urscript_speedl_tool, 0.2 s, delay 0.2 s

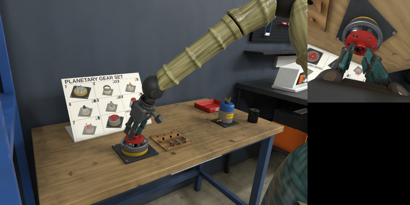R -75 382 790, -35 89 29, -64 0 -77, 31. Base. Camera 473, 1 31 95, 100 -3 0

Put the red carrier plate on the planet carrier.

speedl(in_tool([-0.001, -0.003, 0.007, 0.00, -0.01, 0.00]), a=5)
rq_move(161)
set_base([0.000, 0.000, 0.00])
